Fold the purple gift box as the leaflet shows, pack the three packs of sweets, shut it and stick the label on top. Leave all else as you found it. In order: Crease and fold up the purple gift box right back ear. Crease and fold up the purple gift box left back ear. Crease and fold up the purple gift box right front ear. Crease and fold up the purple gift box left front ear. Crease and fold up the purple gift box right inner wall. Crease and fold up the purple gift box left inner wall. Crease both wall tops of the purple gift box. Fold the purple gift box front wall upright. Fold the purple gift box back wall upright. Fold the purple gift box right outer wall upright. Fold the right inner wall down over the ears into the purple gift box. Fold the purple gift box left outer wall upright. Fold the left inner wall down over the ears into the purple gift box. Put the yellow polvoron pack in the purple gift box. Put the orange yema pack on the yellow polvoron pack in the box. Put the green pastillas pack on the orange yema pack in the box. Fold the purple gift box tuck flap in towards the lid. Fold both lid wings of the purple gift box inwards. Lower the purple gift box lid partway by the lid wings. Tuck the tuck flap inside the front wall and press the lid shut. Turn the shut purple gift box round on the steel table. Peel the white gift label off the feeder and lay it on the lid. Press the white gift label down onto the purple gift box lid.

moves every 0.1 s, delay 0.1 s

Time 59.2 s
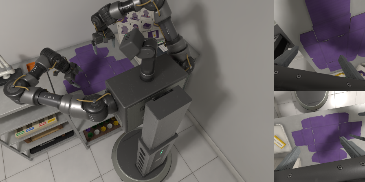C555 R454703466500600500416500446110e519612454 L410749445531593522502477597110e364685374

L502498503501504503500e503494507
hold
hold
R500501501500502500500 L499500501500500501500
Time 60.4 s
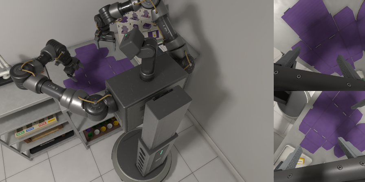C555 R453715481499600498403499525099e517623472 L405751457523596515533478592100e370676389

R500528530499550500500 L490508521501513506500
R500530530499549500497 L490508522500513505497
R501532529499550500500 L490509522500514505500
R501534528498549500496 L490509521500514505496
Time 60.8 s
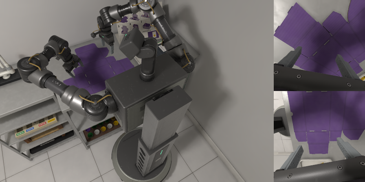C555 R453727493498600497442501581093e516635484 L401754465518598512551481584094e375675399

R501536527498549500500 L490511520500514505500
R500538526498550500497 L490511520500514505496
R500541524498549499500 L491513520500515505500
R500543524498549499496 L491513519500515505496
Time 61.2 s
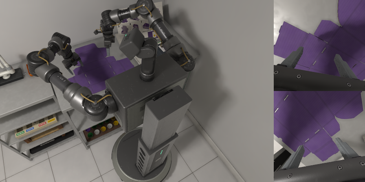C555 R453742504496600497509504600086e515650494 L396759474513599508568485571086e382675409

R500544524498549500500 L491514518499515505500
R501543523498548500500 L491514518499514505500
R501537519498541500500 L494512515499512504500
R500528514499531499500 L495509512500510503500
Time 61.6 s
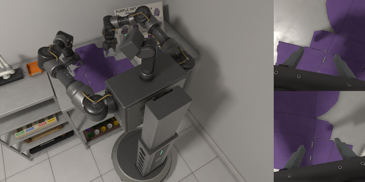C555 R453759514494600496570507571082e514668500 L392764481508600504583491555082e390677419

R500515508500517500500 L497504506
R500505502500506500497 L498501501501502500497
R500499499500501500497 L500500499500500500497
R500499499500500500497
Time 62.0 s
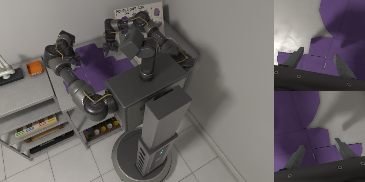C555 R453767518494600496588507548082e513676501 L391767485506600503588493548082e394679423

hold
hold
L500499500
hold
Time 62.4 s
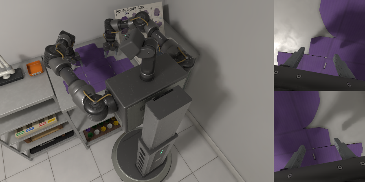C555 R453767518494600496588507547079e513676501 L391767485506600503588493548079e394679424

hold
L500500500
hold
hold
R500506500 L501507500500500501500
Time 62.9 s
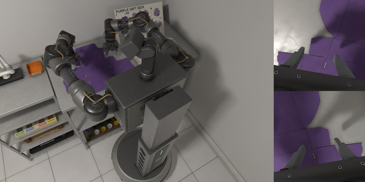C555 R453767518494600496588507548079e513676501 L391767485506600503588493548079e394679424

R499513500 L502514501
R499519500 L502519502499500502500
R498520501 L501520502499500503500
R498517500 L502518502499500503500
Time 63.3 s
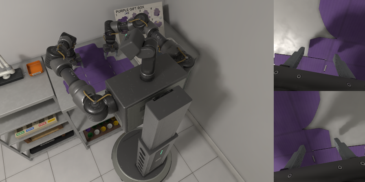C555 R453771518494600496588507548079e512679501 L391772485505600503588495548079e395682425

R498513498 L504514501499500502500
R496507498 L503508501
R495504497 L503507501
R493504496 L502508501
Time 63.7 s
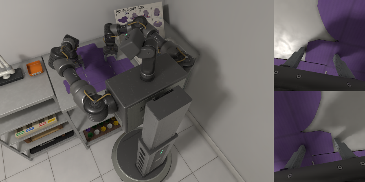C555 R452776518494600497588507548079e510683500 L392776486502600502588498548079e398685427

R494503497500500500500
R495501498502500495500
R495498498504500492500
R494489497501500498500 L501507500499500501503
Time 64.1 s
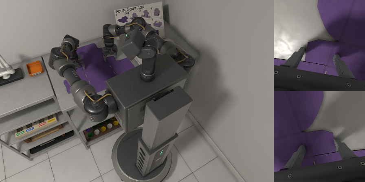C555 R451776518498600499588502548080e506683497 L392776486502600502588497548078e398685427

R492482496496500507500
R489476495492500514500
R486475494491499516500 L502507501
R480475491491499517500
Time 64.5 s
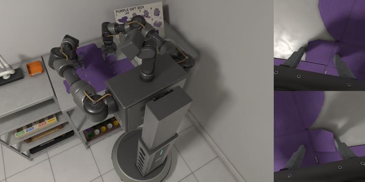C555 R450770517494600497588506547080e509679498 L392776485502600502588498548080e398685427

R475477488491499517485
R473485487491499517500
R473495487491499516470
R474507488492499515500
